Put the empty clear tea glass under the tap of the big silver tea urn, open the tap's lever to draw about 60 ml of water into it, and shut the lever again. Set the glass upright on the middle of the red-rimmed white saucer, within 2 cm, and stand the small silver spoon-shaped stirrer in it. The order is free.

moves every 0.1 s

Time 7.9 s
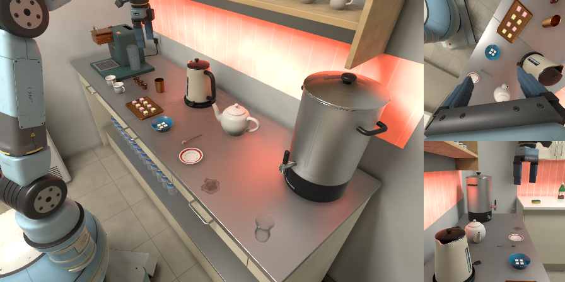C539 R433588515500600500512500599094e383535416

R500499500
R503502494500500499500
R508506485500500498500
R516511473500500496500
R523516463499500494500
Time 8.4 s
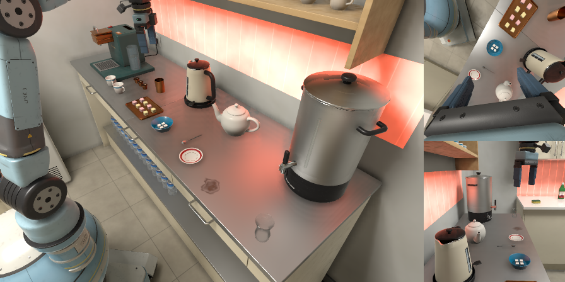C539 R438592507504600500512500599094e382533411

R527519456499500493500
R528520454499500493500
R529521453499500493500
R529521454499499493500
R529520454499499493500
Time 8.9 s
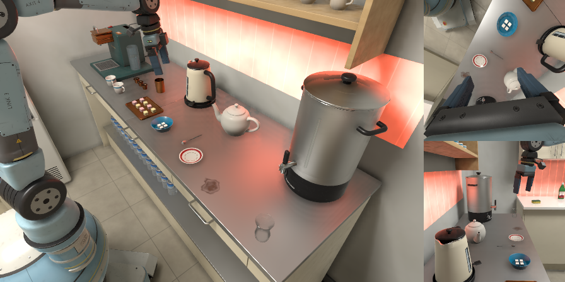C539 R454604483516599499511499599094e378530398

R528520454499500492500
R528520454499500492500
R528520454498500493500
R528520454499500493500
R528520454499500493500
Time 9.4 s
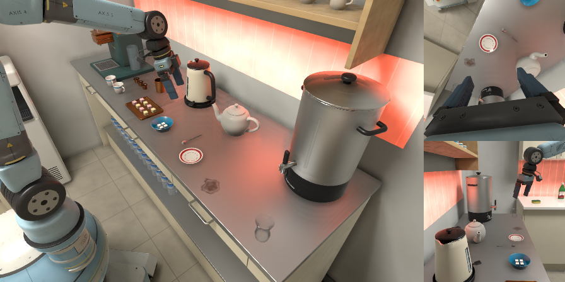C539 R470615459529596498511499599094e374528389

R528519454499500492500
R528520454499500493500
R528520454499500493500
R529520454499500493500
R528520454499500492500
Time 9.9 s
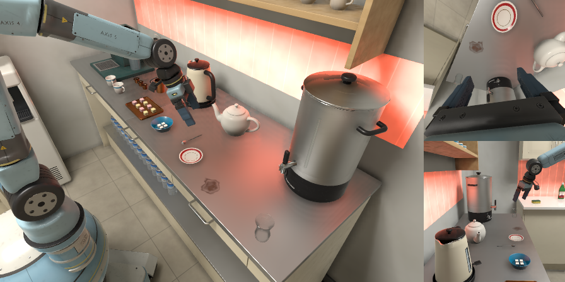C539 R485626435541591496510499599094e374528385

R528520454499500492500
R528519455499500493500
R528519454498500493500
R528520454499500493500
R528520454499500493500
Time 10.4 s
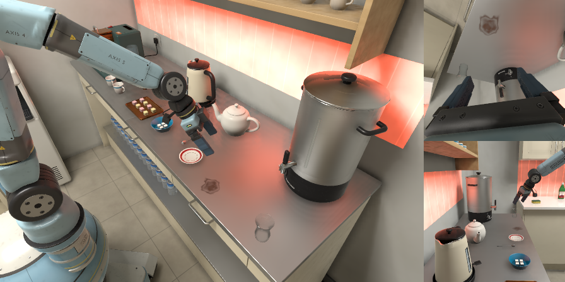C539 R501637411552585495510499599094e379529385

R528520454499500492500
R528519454499500492500
R528519454499500493500
R528519454499500493500
R528519454499500493500
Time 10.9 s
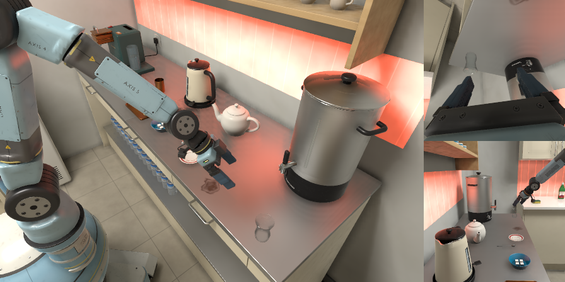C539 R516648387563578494509500600094e392531388

R528519454499500492500
R528519454499500492500
R527519455499499493500
R523516461499500494500
R517511471499500495500
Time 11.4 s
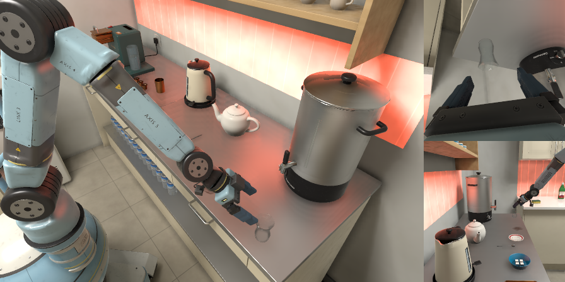C539 R530659366572570494509500600094e411537386

R509505485
R504501492
hold
hold
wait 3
R499498500
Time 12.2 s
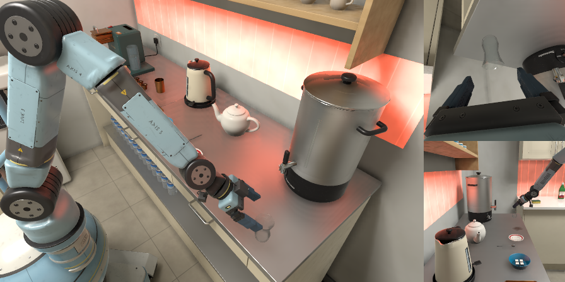C539 R532660363573568493509500600094e415539385

R499497501
hold
R499498500
hold
hold
R502506500500500498480
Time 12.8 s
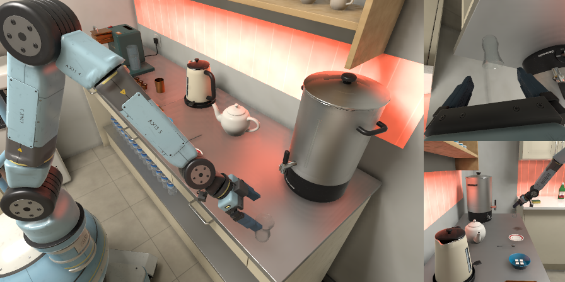C539 R532659363573568493509500600094e415539385

R505514499500500496500e518509511
R509524500499500494500e529516516
R511529497499500493500e536522519
R512531498499500493500e538524519
R511527497499500494500
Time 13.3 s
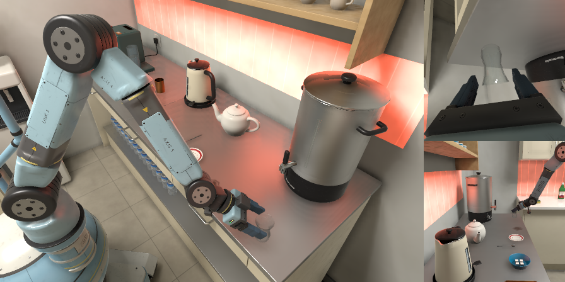C539 R537673362580560493509500600074e429547393

R510521499499500496500
R510516499500500497500
R509512499
R508510498
R505505499
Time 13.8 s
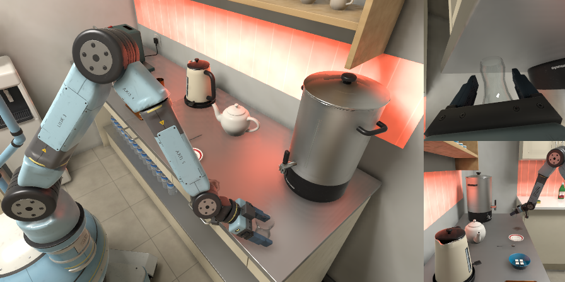C539 R542682361582557493509500600074e440555396

hold
hold
R499499500500500500460
R499499500500500500460
R499499500500500500460
R499498500500500500460
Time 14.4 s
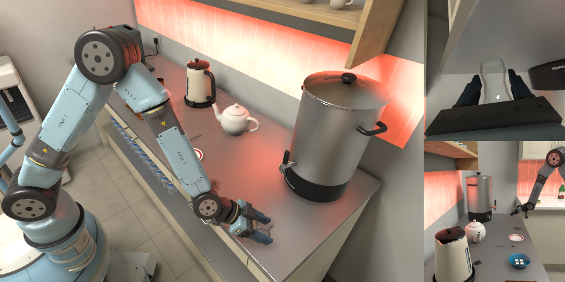C539 R543682361582557493509500600055e441556396

R499498500500500500460
R500498500500500500460
R500496501500500500490
R500487502500500500490
R500478506500498500490
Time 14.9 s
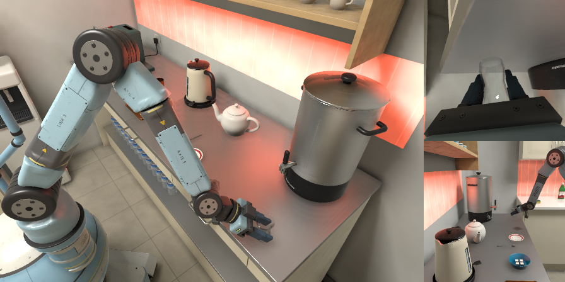C539 R543680362582557493509500600046e439555396

R502479522500493500500
R504487540500488500500
R507496554500484500500e497498504
R507502559500482500500
R507505561500481500500
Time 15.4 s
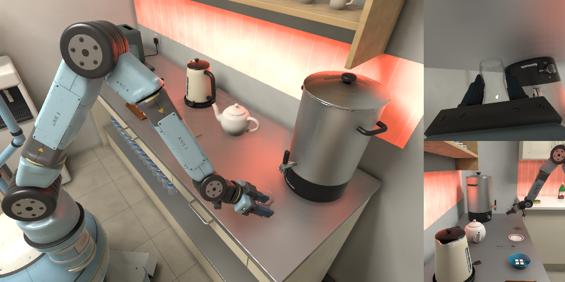C539 R545676383581558510487500599046e435551396

R506504557500482500500
R505504546500486500500
R503502532501490499500
R501500516501494499500
R500499505500498500500
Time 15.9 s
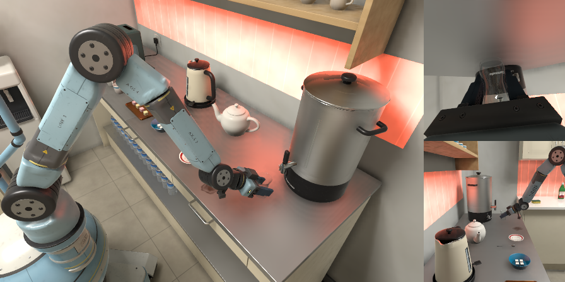C539 R547678403577557528465500594046e438554396

hold
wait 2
R499498500
R500498500
R508501503
R517503506e512510506
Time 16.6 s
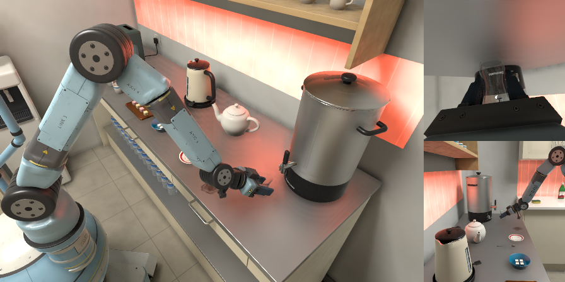C539 R548678404577557528465500594046e439554396

R525504509e515513507
R528502510e515514505
R528501510e515513503
R525500510
R517502507
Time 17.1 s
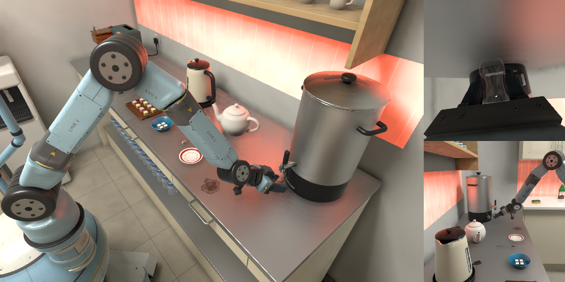C539 R562680409577558528465500594046e446561399

R508503503500500500526
R502502500
hold
hold
hold
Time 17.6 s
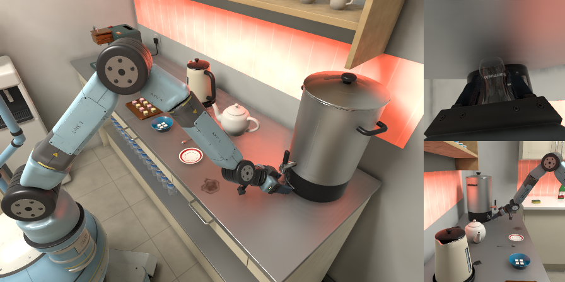C539 R565682410577558528465500594066e448563399

hold
hold
hold
R491494497
R481488494
R473482490500502501500
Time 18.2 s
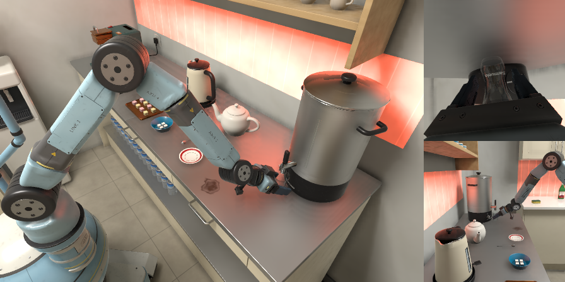C539 R561680409577558528465500594072e445560398

R471479489500505502500
R476480490500510505500
R483483493500514507500
R487484493500516508500
R486484493500517509500
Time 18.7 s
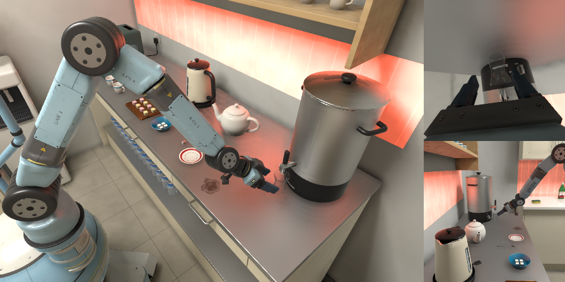C539 R550671403575564514484498599072e432550400

R487483493499517510500
R488482494499516510500
R489477495498513512500
R491474496498509515500
R497473498498501515500
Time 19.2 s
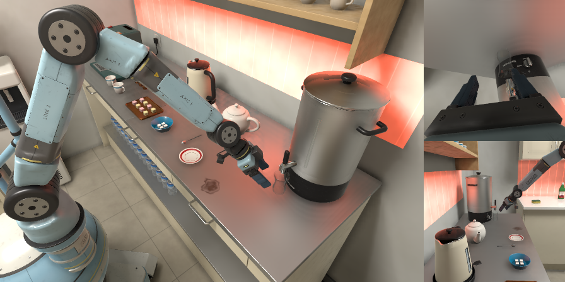C539 R544661400561579494509500600072e422544399

R502476502499493513500e502496463
R505479505499487511500
R507481506499484510500
R509483505500483509500
R509483506501483509464
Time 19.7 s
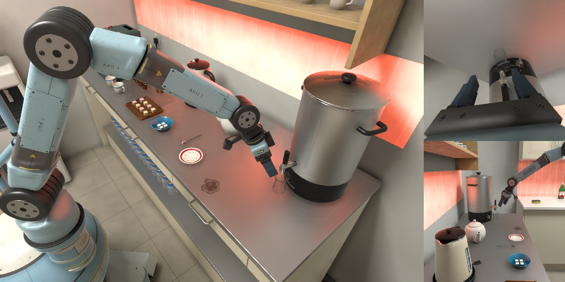C539 R547651403544590503487503599072e426544382

R510484506501484508500
R513486507500485507500
R518492508500489505500
R522497509500494503500
R522500508
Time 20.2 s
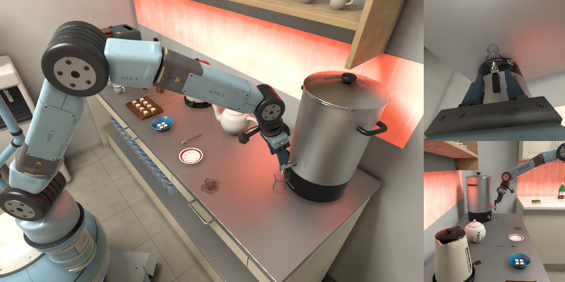C539 R555646406532594512466500594040e436550376

R519501507
R512499504
R505499502
hold
hold
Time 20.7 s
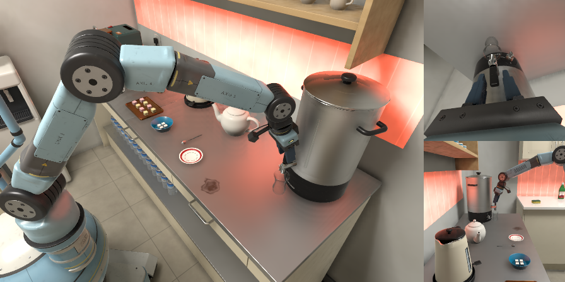C539 R561646408532594512466500594036e440554377

R499499500500500500464
R500498500
hold
hold
hold
hold
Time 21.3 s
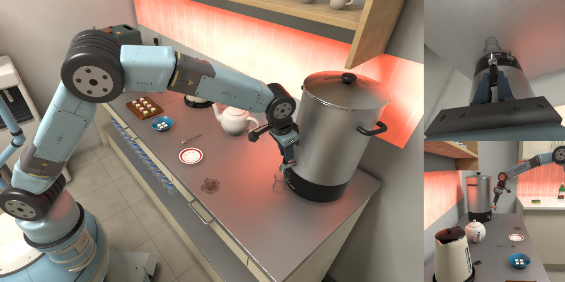C539 R561646408532594512465500594018e441554377

hold
hold
R498499499502500493500
R496499499505500487500
R495499499506500484500
R495499499505500485500
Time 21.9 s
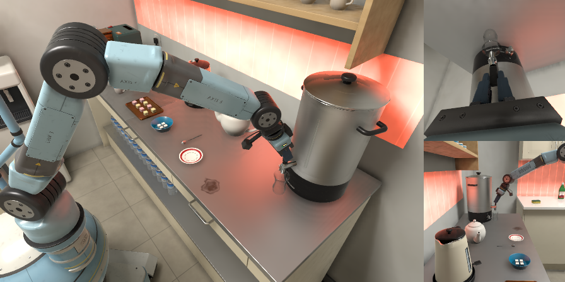C539 R560646408549585518465500594018e435550374

R495500499505500486500
R495500499505500486500
R495500498505500486500
R495501498505500486500
R495501498505500486500
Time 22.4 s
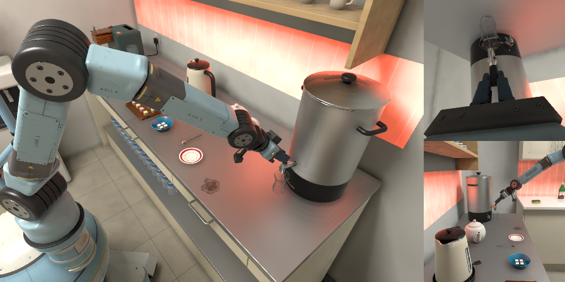C539 R558646407571566526465500594018e429546365

R495501498505500487500
R496501499503500492500
hold
hold
hold
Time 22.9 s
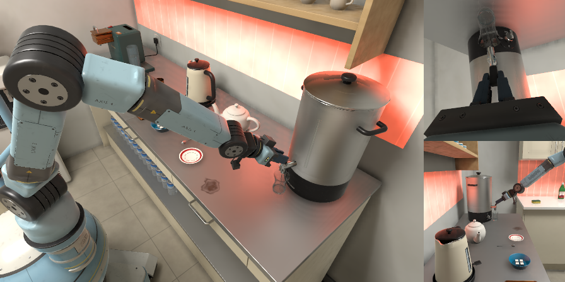C539 R558647407577557529465500594018e428547358

hold
hold
hold
hold
hold
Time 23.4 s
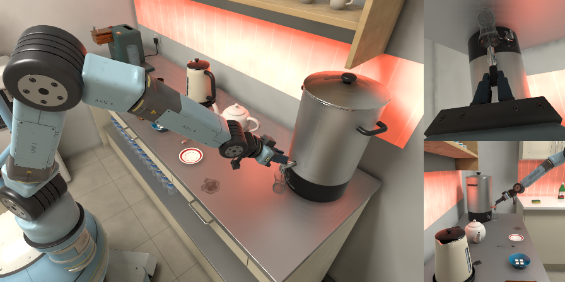C539 R558647407577557529465500594018e428547359

hold
hold
hold
hold
hold
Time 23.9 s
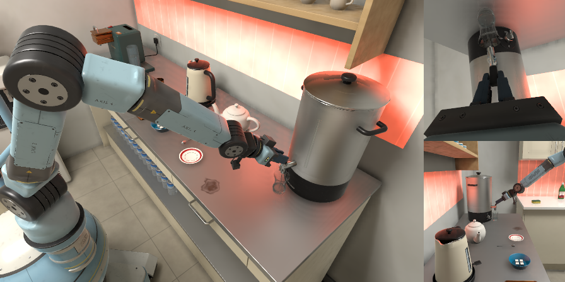C539 R558647407577557529465500594018e428547359

hold
hold
hold
hold
hold
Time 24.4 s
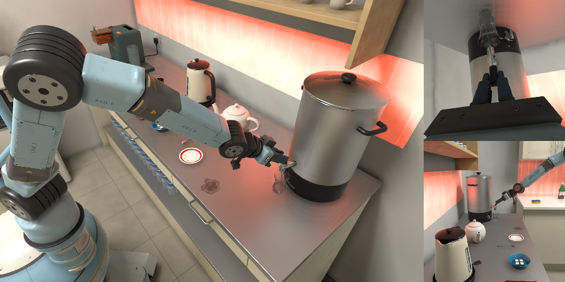C539 R558647407577557529465500594018e428547359

hold
hold
hold
hold
hold
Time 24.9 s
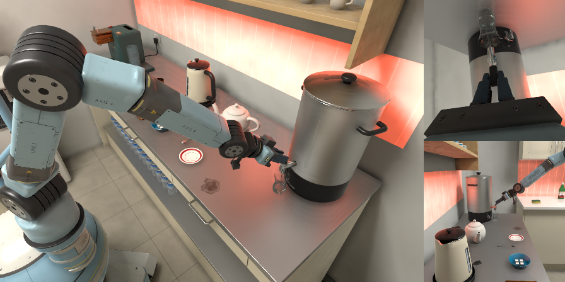C539 R558647407577557529465500594018e428547359

hold
hold
hold
hold
hold
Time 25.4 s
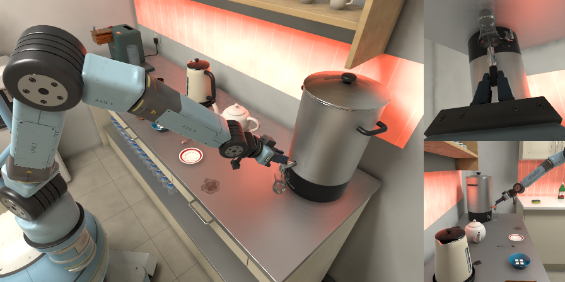C539 R558647407577557529465500594018e428547359

hold
hold
hold
hold
hold
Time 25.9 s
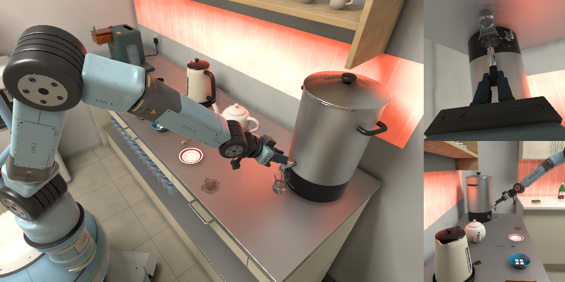C539 R558647407577557529465500594018e428547359

hold
hold
hold
hold
hold
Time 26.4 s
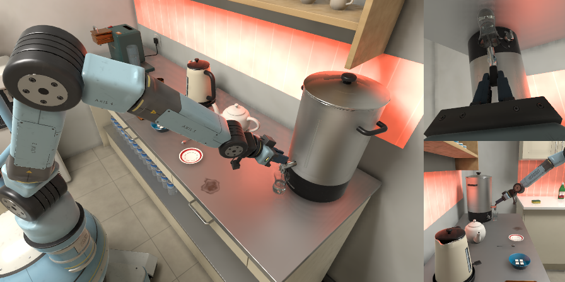C539 R558647407577557529465500594018e428547359

hold
hold
hold
hold
hold
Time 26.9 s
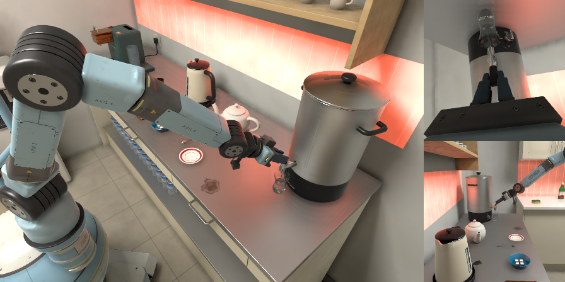C539 R558647407577557529465500594018e428547359

R499500500499500502500
R500500500497500508500
R502499501495500514500
R503499501494500517500
R503499501494500518500
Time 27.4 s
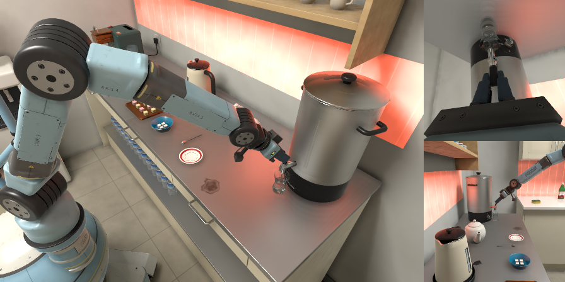C539 R559646408564573524465500594018e429546366

R503499501494500518500
R503499502494500517500
R504499502494500517500
R504500502494500517500
R505500502494500516500
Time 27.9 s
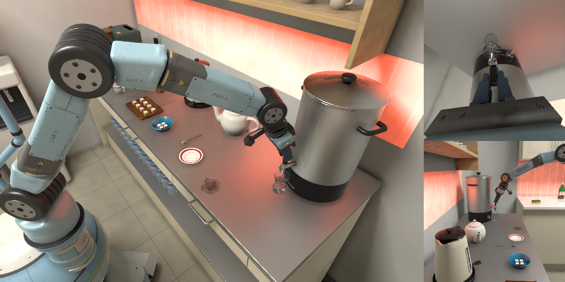C539 R560646408537592514465500594018e436551376

R505500502495500515500
R503500501497500509500
hold
hold
R500499500500500500500
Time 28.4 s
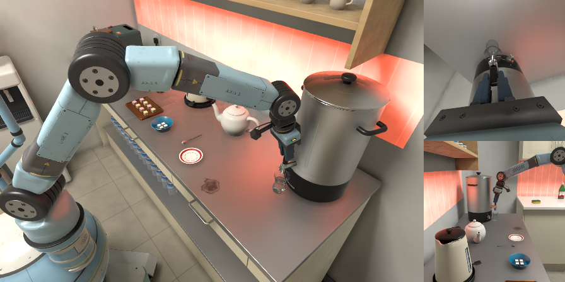C539 R561646408526596510465500594018e443555379

hold
hold
hold
hold
hold
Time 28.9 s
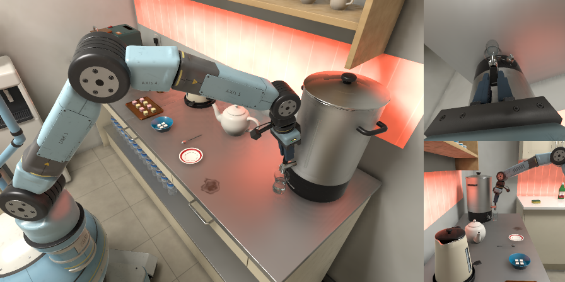C539 R561646408526596510465500594018e443555379

hold
hold
hold
hold
hold
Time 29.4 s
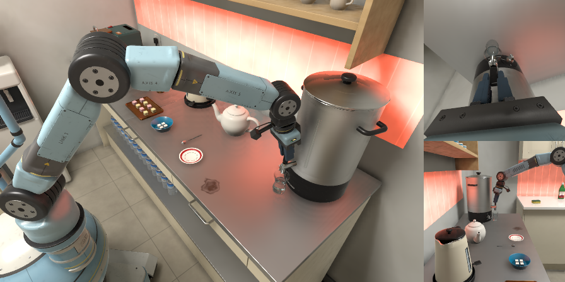C539 R561646408526596510465500594018e443555379

hold
hold
R499498500500500500514
hold
hold
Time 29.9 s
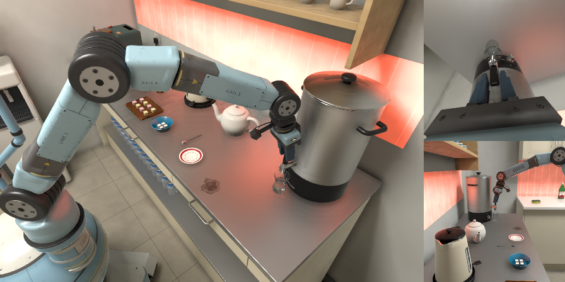C539 R561646408526596510465500594030e442555379

hold
hold
hold
R496499499500500500540
R487500496
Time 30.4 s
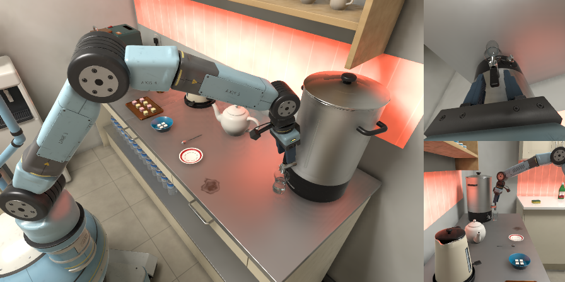C539 R560646408526596510465500594045e442555379

R479502493501501497500
R473507492502502493500
R476514494503503489500
R486521497503504486500
R494525500504504483500
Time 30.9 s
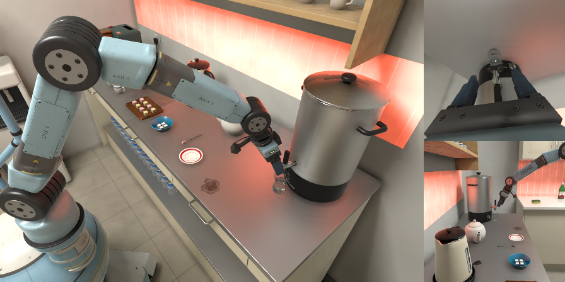C539 R550654405543590512470501595072e431547377

R497526502504504482500
R496524502505505482500
R496524503505505482500
R496524501505505482500
R496524502504504482500
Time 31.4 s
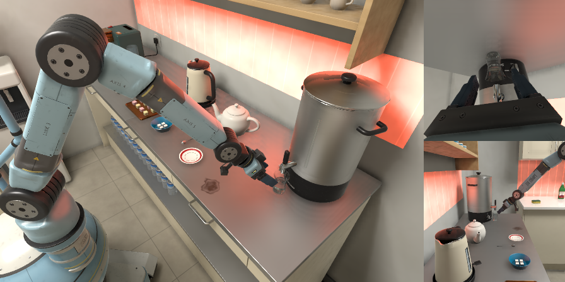C539 R549668406570570515478501598072e431547381

R497520500504504484500
R497514500503503487500
R498508500502502492500
hold
R500499500500500499500
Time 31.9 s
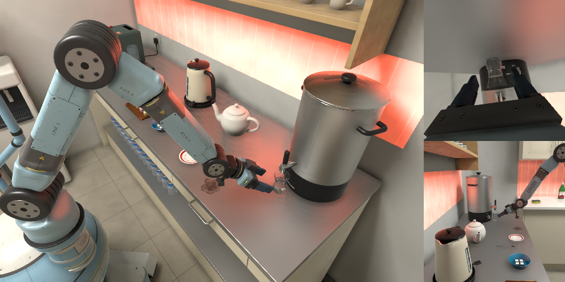C539 R548674406580558515482500598072e436550385

R499498500
hold
R500499500
R507503501
R514508502
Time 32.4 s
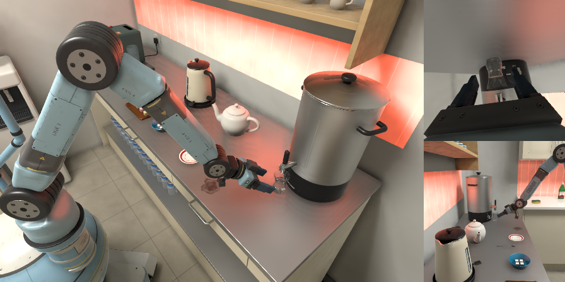C539 R550675406581557515482500598072e437551385

R522512504
R525513504
R525510504
R521506503
R517503503
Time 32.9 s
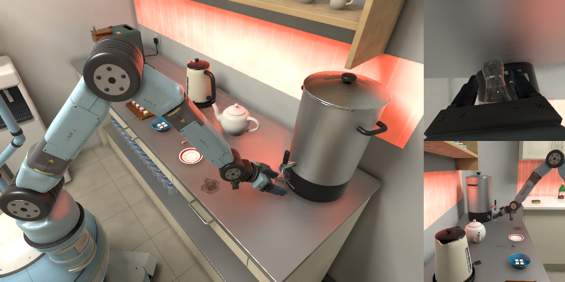C539 R562681408580558515482500598072e446559386

R515502503
R509500502
hold
R499498500
R499499500500500500460
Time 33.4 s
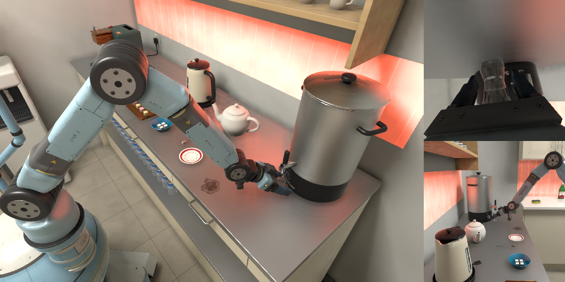C539 R565682409580557515482500598072e449561387

R499499500500500500460
R499499500500500500460
R499499500500500500460
R499498500500500500460
R500498500500500500460
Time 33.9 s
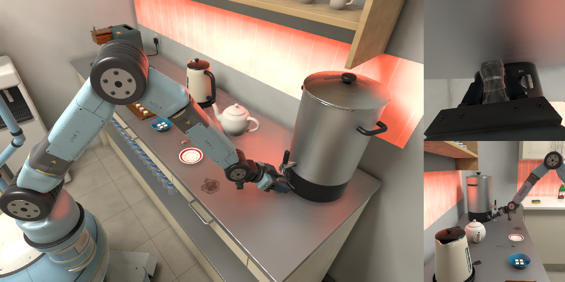C539 R565682409580558515482500598046e449561387

R500498500500500500490
R499498500500500500490
R499498500500500500490
hold
hold
